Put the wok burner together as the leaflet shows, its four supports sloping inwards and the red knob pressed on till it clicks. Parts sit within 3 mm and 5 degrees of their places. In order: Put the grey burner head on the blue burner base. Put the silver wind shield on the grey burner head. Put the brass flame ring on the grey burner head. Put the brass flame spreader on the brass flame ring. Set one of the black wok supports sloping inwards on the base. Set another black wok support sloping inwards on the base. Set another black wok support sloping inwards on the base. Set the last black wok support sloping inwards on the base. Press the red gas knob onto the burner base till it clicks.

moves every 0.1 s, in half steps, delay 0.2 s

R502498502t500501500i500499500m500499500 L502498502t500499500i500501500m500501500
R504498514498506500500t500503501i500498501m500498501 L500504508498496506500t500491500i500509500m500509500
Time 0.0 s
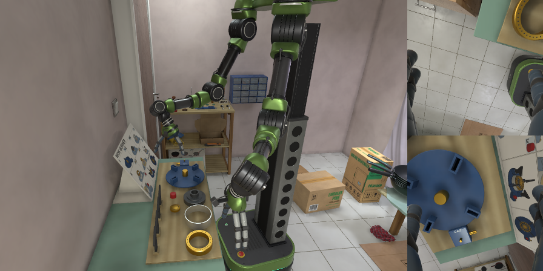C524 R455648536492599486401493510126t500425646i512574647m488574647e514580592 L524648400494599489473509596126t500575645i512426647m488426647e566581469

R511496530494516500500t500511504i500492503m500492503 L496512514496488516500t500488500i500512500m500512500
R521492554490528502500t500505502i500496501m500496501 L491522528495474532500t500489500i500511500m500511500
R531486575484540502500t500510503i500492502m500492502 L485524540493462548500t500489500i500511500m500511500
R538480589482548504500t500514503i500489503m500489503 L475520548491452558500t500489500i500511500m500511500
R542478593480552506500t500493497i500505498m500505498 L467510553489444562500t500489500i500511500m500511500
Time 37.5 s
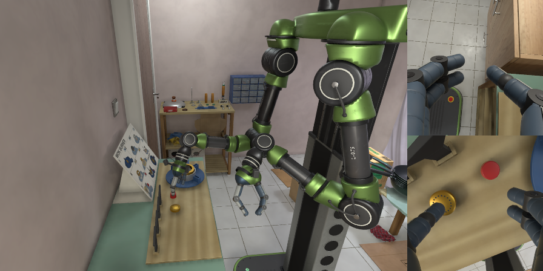C524 R469671485485599506529499596073t500455645i512545646m488546647e566622519 L541637408507574433401500490026t500522645i512479646m488479646e618619393

R501514466t500501500i500499500m500498500
R502518486t500505500i500496500m500496500
R502514498t500498500i500501500m500499500
Ri500501500
Ri500501500m500501500
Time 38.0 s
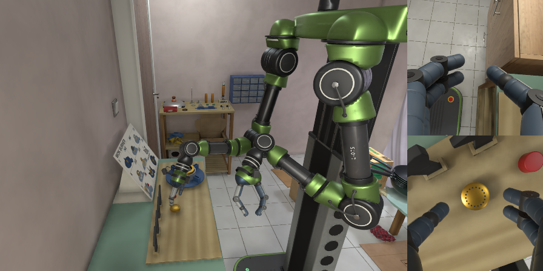C524 R468674472479598506526500597064t500460645i512540646m488541647e565622517 L541637408506574433401500490026t500522645i512479646m488479646e618618393

hold
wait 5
R500518502
R500536502
R500550502
R500552502t500504500i500496500m500496500
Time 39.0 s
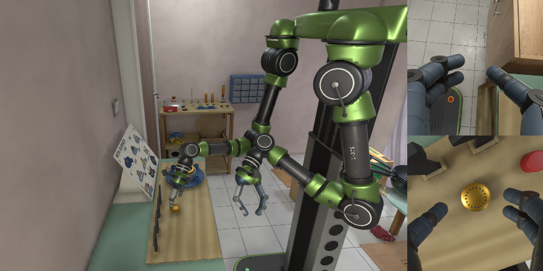C524 R468675472479598505525500597066t500458645i512541646m488541647e565622517 L541637408507574433401500490026t500522645i512479646m488479646e618618393

R502546500t500505500i500495500m500495500
R502534500t500505500i500495500m500495500
R502518500t500505500i500495500m500495500
Rt500505500i500495500m500495500
Rt500505500i500495500m500495500
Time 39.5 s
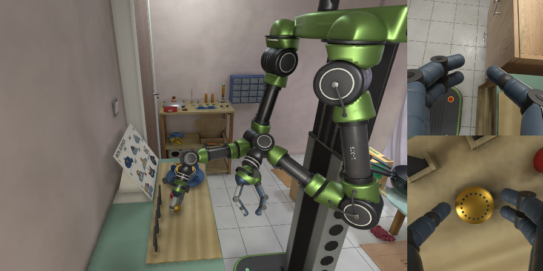C524 R468686472479598505526500597057t500462645i512537646m488537647e564622516 L541637408506574433401500490026t500522645i512479646m488479646e618618393

Rt500505500i500495500m500495500
Rt500505500i500495500m500495500
Rt500499500i500495500m500495500
Rt500499500i500495500m500499500
Rt500504499i500498499m500498499
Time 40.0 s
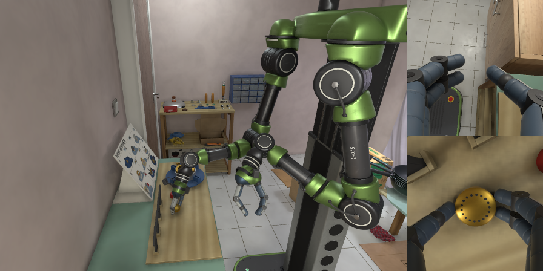C524 R468687472479598505526500597044t500469646i512530647m488530647e564622516 L541637408507574433401500490026t500522645i512479646m488479646e618618393

Rt500510498i500497499m500496499
Rt500514497i500494498m500492498
R502488500t500512497i500493498
R502476504i500491498m500491498
R502464512500502500500
R502458524500504500500
R503456554500510500500
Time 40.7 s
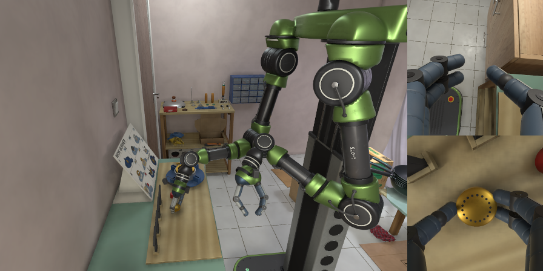C524 R468685472478598505525500597041t500471645i512529646m488529646e565622517 L541637408507574433401500490026t500522645i512479646m488479646e618618393

R506458582500516500500
R508462604500520498500
R510462614500520498500
R510462618502520500500
R512464618502520500500
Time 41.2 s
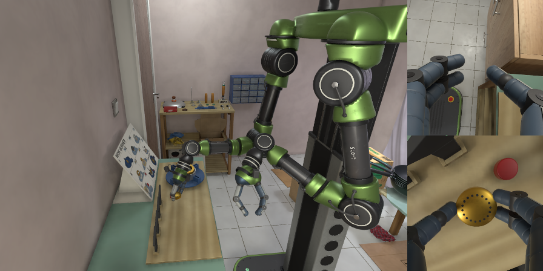C524 R469677485479598507534501594041t500471645i512528646m488529646e570623520 L541637408507574433401500490026t500522645i512479646m488479646e618618393

R512464618502520500500
R514468618502520500500
R512470620502520500500
R514476618502520500500
R514482608502520500500
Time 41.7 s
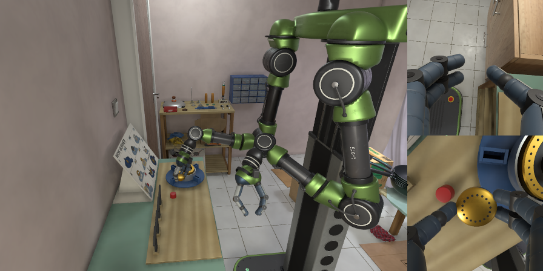C524 R471670509481598509546501589040t500471645i512528646m488529646e576624523 L541637408507574433401500490026t500522645i512479646m488479646e618618393

R514490596502520500500
R511496578502518500500
R511504558502514500500
R509510534
R506514516500504500500
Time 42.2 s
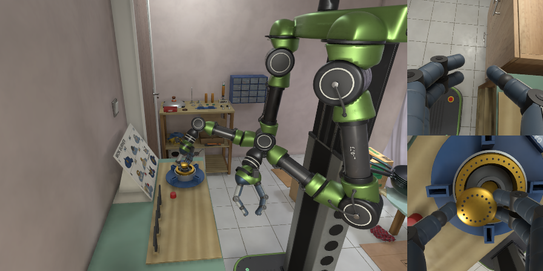C524 R474666535483598513561500580040t500471645i512528646m488529646e578624524 L541637409507574433401500490026t500522645i512479646m488479646e618619393

hold
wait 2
R502498500
hold
R502502500
R500508498502500502500
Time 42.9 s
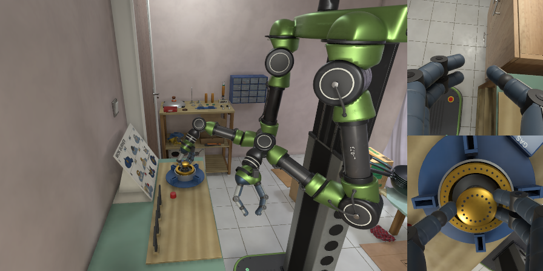C524 R475668539483598514564500577040t500471645i512528646m488529646e578624525 L541637408507574433401500490026t500522645i512479646m488479646e618619393

R500514498
R502516498
R504518500
R502518500
R502516500
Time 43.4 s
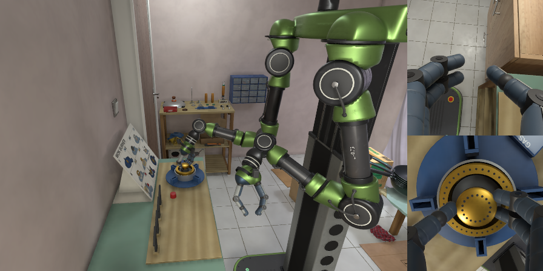C524 R474670539483597514564500577040t500471645i512528646m488529646e579624524 L541637408507574433401500490026t500522645i512479646m488479646e618619393

hold
hold
hold
hold
Rt500507499i500494499m500493499
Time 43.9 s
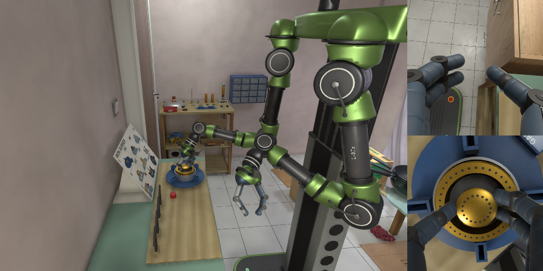C524 R474673539483597514564500577040t500471645i512528646m488529646e579624524 L541637408506574433401500490026t500522645i512479646m488479646e618618393

Rt500502500i500498500m500497500
Rt500499500i500501500m500501500
Rt500498500i500502500m500502500
Rt500498500i500503500m500503500
hold
R502498500
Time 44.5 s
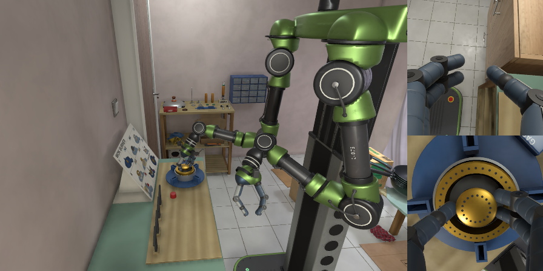C524 R474673539483597514564500577045t500469645i512531647m488532646e579624524 L541637408507574433401500490026t500522645i512479646m488479646e618619393

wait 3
R502496500m500502500
R502478500
R502460498498500502500t500496500i500504500m500504500
R496450490488500512500
R490452478478498524500t500496500m500502500
R481462464471500537500
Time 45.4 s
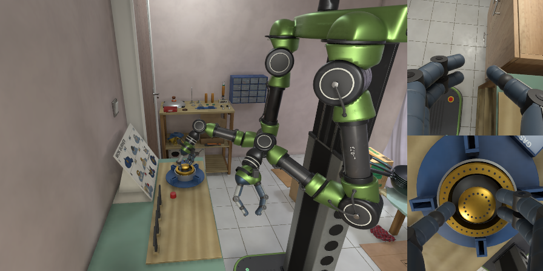C524 R474669539482597514564501577050t500466645i512533647m488535646e579624524 L541637408507574433401500490026t500522645i512479646m488479646e618619393

R477470452467502545500t500504500i500495500m500496500
R473474444469510551500t500512500i500488500m500488500
R471478443471516553500i500488500
R473484440477524550500t500504500i500497500m500496500
R475494440483530546500t500504499i500496499m500497499
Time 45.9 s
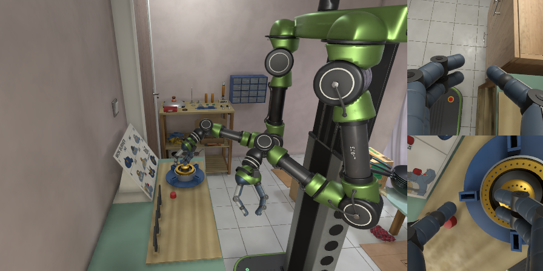C524 R468661529453588494559537571040t500471645i512528647m488529647e587624522 L541637409507574433401500490026t500522645i512479646m488479646e618619393

R479504440493534540500t500503500i500496500m500497500
R483512442503536534500t500502500i500497500m500498500
R485514442511536528500t500505499i500495499m500496499
R483510440514536524500t500499500i500499500m500500501
R479502434518538520500t500503499i500497499m500497499
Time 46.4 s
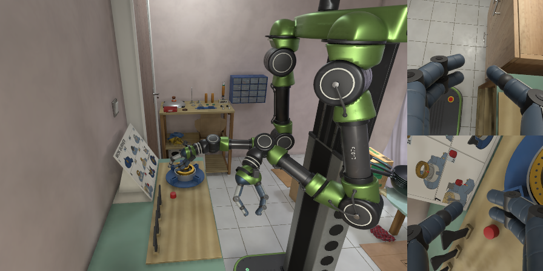C524 R462661516427568503558561554029t500477645i512522647m488524646e598623523 L541637408506574433401500490026t500522645i512479646m488479646e618619393

R475496430520540516500t500499501i500501501m500499501
R475492424520546508500t500502500i500498500m500498500
R473492422518550500500t500506499i500495499m500496499
R475496422516552484500t500499501i500501500m500499500
R479502428511552468500
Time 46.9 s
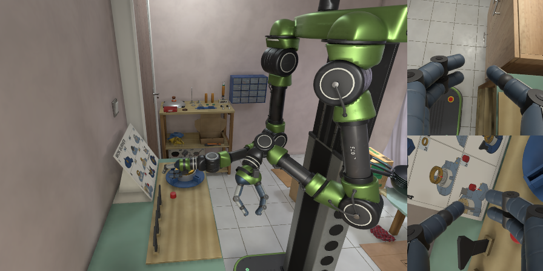C524 R456661502425556536566561543024t500479645i512520646m488521646e589624526 L541637409506574433400500490026t500522645i512479646m488479646e618619393

R485504436507546454500
R487504442501540446500
R487498450497530440500m500501500
R487494458493522438500
R485492468489514442500
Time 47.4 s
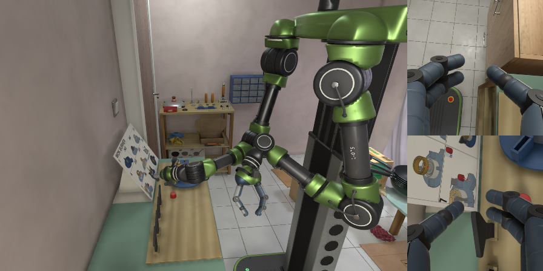C524 R452662487461569561592535519026t500478646i512521646m488520646e562620508 L541637408506574433400500490026t500522645i512479646m488479646e618619393

R486492478487508452500
R490500488489504470500
R496510496
R500510502496500496500
R500504502
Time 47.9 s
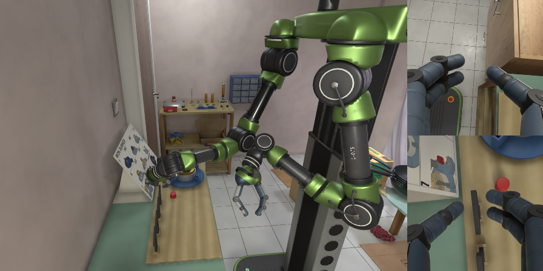C524 R450662481494581558600501509026t500478646i512521646m488521646e543611497 L541637408506574433400500490026t500522645i512479646m488479646e618618393

hold
hold
hold
R500520500
R500540498
R500556498500498500500
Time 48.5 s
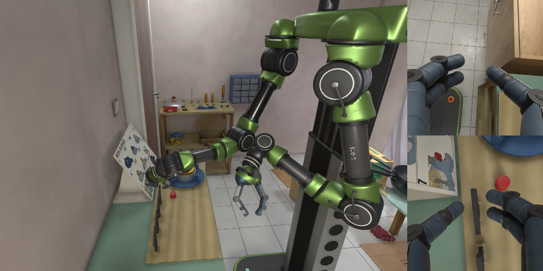C524 R449663481494582557600500509026t500478646i512521646m488521646e543611497 L541637408507574433401500490026t500522645i512479646m488479646e618618393

R502558500t500505500i500496500m500496500
R502550500t500506500i500495500
R502536502t500506499m500496500
R502520500t500506500i500495500m500496500
R502508502t500505500i500495500m500496500
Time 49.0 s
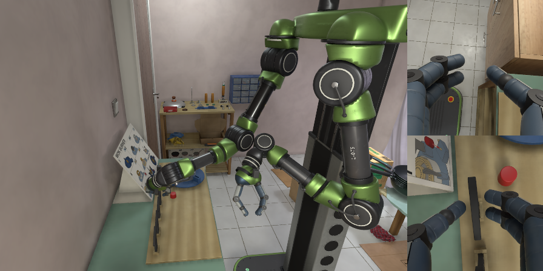C524 R449674481494582558600500510020t500481646i512518646m488519646e541610496 L541637408506574434401500490026t500522645i512479646m488479646e618618393

Rt500505500i500495500m500496500
Rt500505500i500495500m500496500
Rt500505500i500495500m500496500
Rt500500499i500499500m500495500
Rt500502499i500498499m500499500
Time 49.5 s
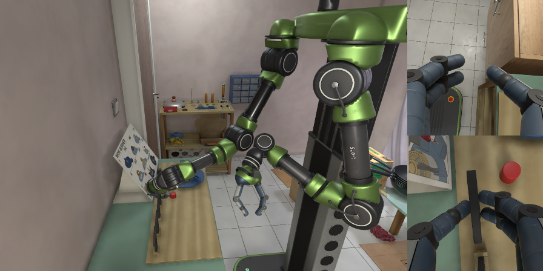C524 R449677481494582557599500510007t500489646i512512647m488513646e540609496 L541637408506574433401500490026t500522645i512479646m488479646e618618393

R502500502t500512495i500491496m500493497
Rt500521489i500484493m500487493
R502498500t500526485i500479490m500481491
R502488500m500481491
R502476502
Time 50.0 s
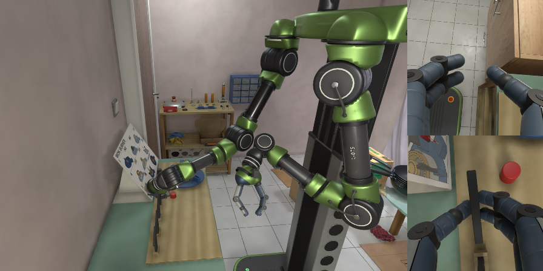C524 R449677481494582557599500510003t500491645i512511647m488511646e540609496 L541637408507574433401500490026t500522645i512479646m488479646e618618393

R502470506502500506500
R504470514504498516500t500523487
R509478530509494532500
R513486548511490546500
R513488566509482554500
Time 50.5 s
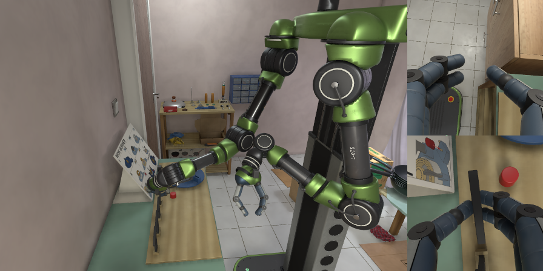C524 R449673481491581558599504510002t500492644i512511646m488511646e543611497 L541637408507574434401500490026t500522645i512479646m488479646e618618393

R511488578505474556500
R512488592501466550500
R514490602499460544500
R518492606495456532500
R520496606492456520500
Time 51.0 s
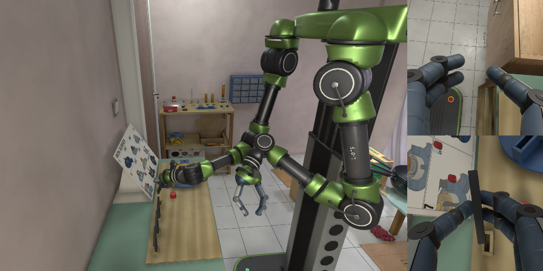C524 R450670494458569558590536523002t500492644i512511646m488511646e564621512 L541637408507574434401500490026t500522645i512479646m488479646e618618393

R522496600490458510500
R520494596488462504500
R518484594488464500500
R514474594488464498500
R516468602494466494500
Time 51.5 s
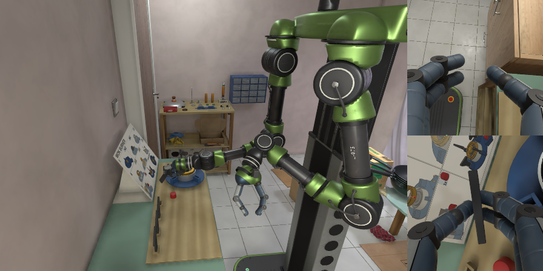C524 R453669518429562533569554548002t500492644i512511647m488511646e588624524 L541637409507574433401500490026t500522645i512479646m488479646e618619393

R518464610500466490500
R524470614510472480500
R526480610517480472500
R526492594519490468500
R521498572519496472500
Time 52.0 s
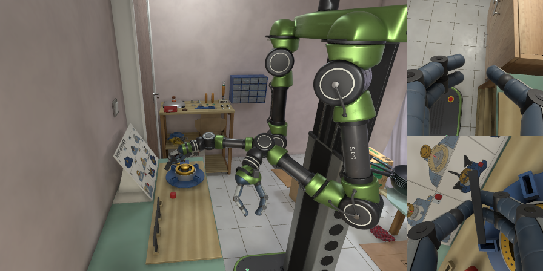C524 R457662541427567511558553563002t500492644i512511647m488511646e590624521 L541637408507574433401500490026t500522645i512479646m488479646e618619393

R517506546516500480500
R510512524510502488500
R506510508
hold
hold
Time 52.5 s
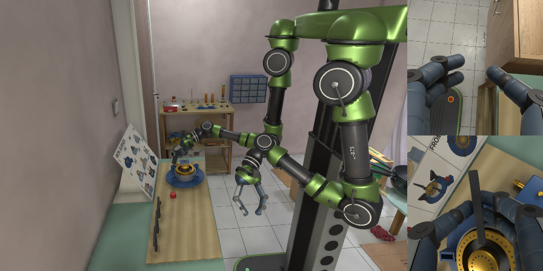C524 R461663556440578517563533570002t500492644i512511647m488511646e584624523 L541637409507574433401500490026t500522645i512479646m488479646e618619393

Rt500522488i500479489m500480490
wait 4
R502498498
hold
hold
hold
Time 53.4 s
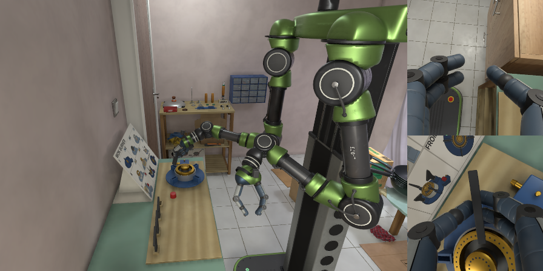C524 R461664557441578518564532570002t500492645i512510646m488511646e584624523 L541637409507574433401500490026t500522645i512479646m488479646e618619393

R500500498500502498500
R500502498502506496500
R500504498
R502506500
R502508500
R502508500
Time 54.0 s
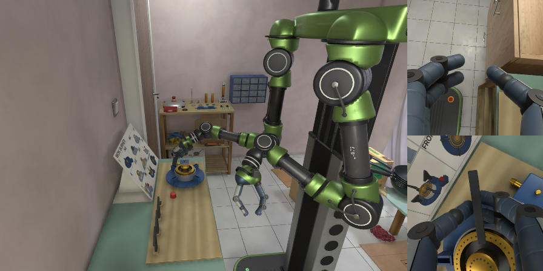C524 R461665556443579520566530569002t500492645i512510646m488511646e584624523 L541637409507574433401500490026t500522645i512479646m488479646e618619393

R504504502
R506502504
R508502506
R506502504500500498500
R502500498510500492500
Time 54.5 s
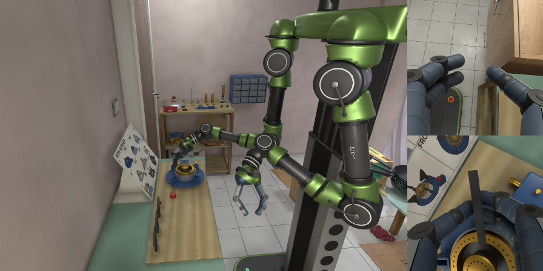C524 R461667557443579520566530569002t500492645i512510646m488511646e584624523 L541637409507574433401500490026t500522645i512479646m488479646e618619393

R494500490520500484500
R488502480532500473500
R484502476535500471500
R488502482528500477500
hold
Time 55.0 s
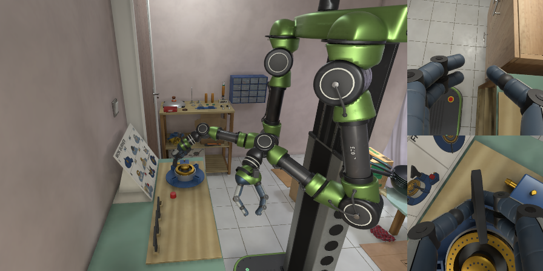C524 R460668555452582531568513572002t500492644i512511646m488511646e582624524 L541637408506574433401500490026t500522645i512479646m488479646e618618393

hold
hold
hold
hold
R498504494508500494500
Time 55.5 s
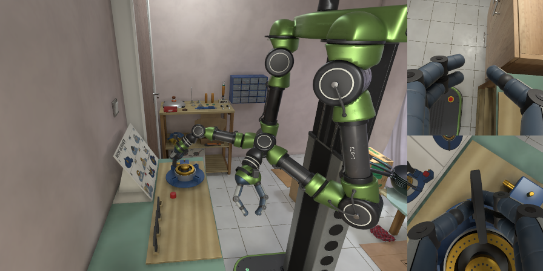C524 R459668554458582538569502572002t500492644i512511646m488511646e579624524 L541637409507574433401500490026t500522645i512479646m488479646e618619393

R494512490516500488500t500521489i500478489
R494520490
R498520494508500494500
R502518498
R502510498t500516492i500483492m500484492
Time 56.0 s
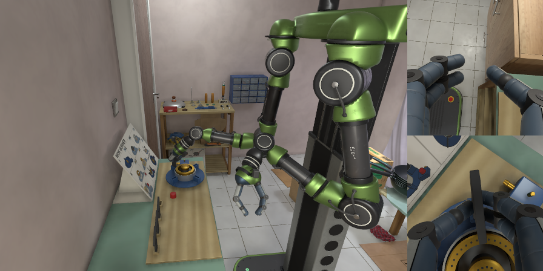C524 R458671553462582544569493572002t500492644i512511646m488511646e576624525 L541637408507574433401500490026t500522645i512479646m488479646e618619393

Rt500506498i500494498m500494498
R502500498500500502500t500499500i500501500m500501500
Rt500498500i500502500m500502500
Rt500497500i500503500m500503500
Rt500497500i500503500m500503500
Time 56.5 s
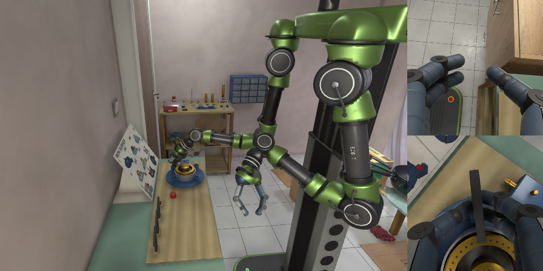C524 R458673552463581544569492572004t500491645i512512647m488512646e576624525 L541637408506574433400500490026t500522645i512479646m488479646e618618393

hold
Rt500497500m500501500
R502494500t500495500i500503500m500502500
R502478500t500494500i500504500m500503500
R502456500m500503500
R502436500t500494501i500505500m500505500
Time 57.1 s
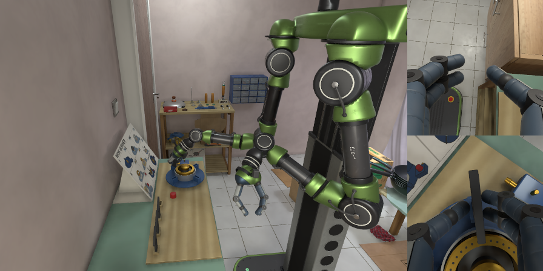C524 R458673552462581544569493572015t500484645i512517647m488516647e576624525 L541637408507574433401500490026t500522645i512479646m488479646e618619393

R504426498498498502500t500497501i500503500m500503500
R504438484484494508500t500498500
R505456466470490519500m500501500
R503472446459488531500
R501478430455490543500
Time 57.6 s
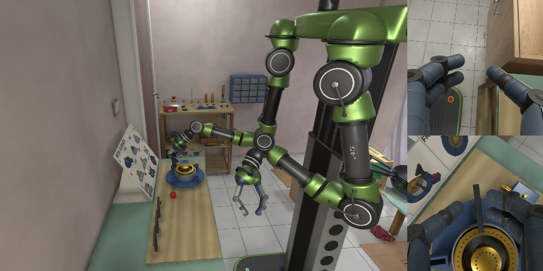C524 R458660550459582539567499574025t500478646i512521647m488520647e576624525 L541637408507574433401500490026t500522645i512479646m488479646e618619393

R500482414455496549500
R500486402459504551500
R502498392467514547500
R504510386475522540500
R506522384487526532500
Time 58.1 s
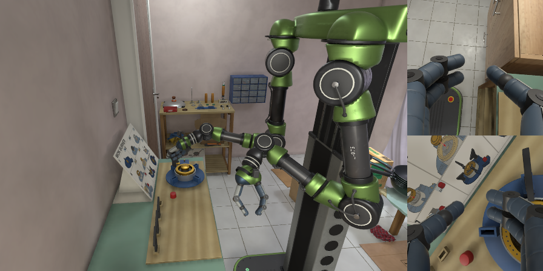C524 R457655532431572512557544570026t500478645i512521647m488521647e589624522 L541637408507574433401500490026t500522645i512479646m488479646e618619393

R504524384494528526500
R500518388502528518500
R498508392506528514500
R494500390506530510500
R492496384504534506500
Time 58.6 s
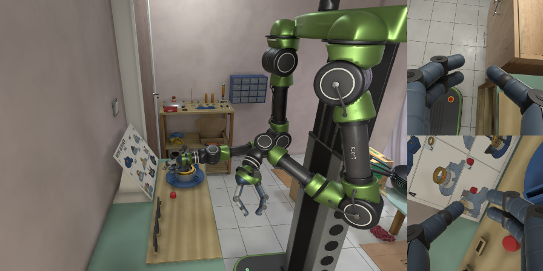C524 R457659506420556522558561554026t500478645i512521647m488521647e594623526 L541637408506574433401500490026t500522645i512479646m488479646e618619393

R490494380500540496500
R490498382498546482500
R492504396493546468500
R496508410491542456500
R497508424489534448500
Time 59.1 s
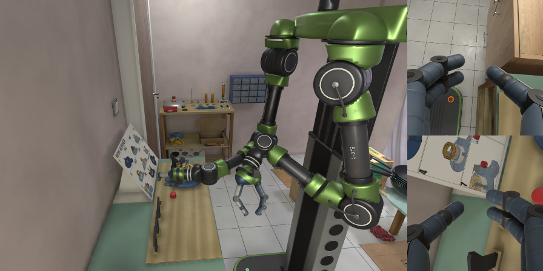C524 R454659481432558546573558536026t500478645i512521647m488521647e574623517 L541637408506574433400500490026t500522645i512479646m488479646e618619393

R497504434487526444500
R493498442483518442500
R491494450481512440500
R487494458479506446500
R485494468479502454500
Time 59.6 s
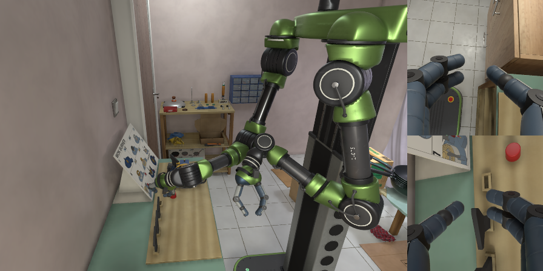C524 R454661466468579552595530514026t500478645i512521647m488521647e553615497 L541637408506574433400500490026t500522645i512479646m488479646e618618393

R488502480483502470500
R494510492490500484500
R500514500496500494500
hold
hold
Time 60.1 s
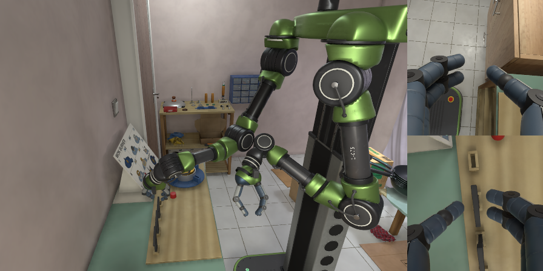C524 R452662459496591541600500509026t500478645i512521647m488521647e540607490 L541637408507574434400500490026t500522645i512479646m488479646e618618393

hold
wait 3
R502498504
hold
hold
hold
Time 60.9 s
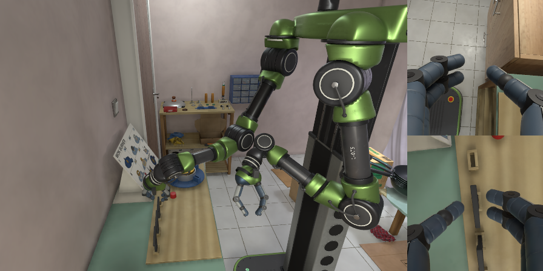C524 R452663459496591541600500509026t500478645i512521647m488521647e540607490 L541637408507574434401500490026t500522645i512479646m488479646e618618393

R500518502
R500540500500498500500
R500556500
R502558500t500504500i500495500m500496500
R502548502i500494500m500495500
R502536502t500504500i500494500m500495500
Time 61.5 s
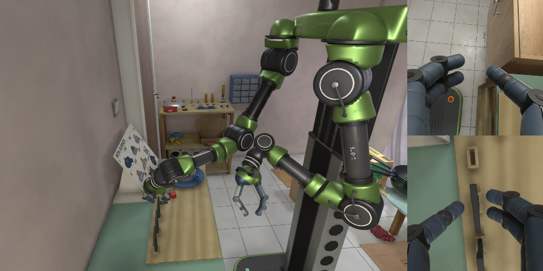C524 R451667459496591541600500510026t500478645i512521647m488521647e539606490 L541637408506574434401500490026t500522645i512479646m488479646e618618393

R502520502t500504500i500494499m500495500
Rt500504500i500494499m500495500
Rt500504500i500494500m500495500
R502500502t500504500m500495500
Rt500504500i500495500m500495500
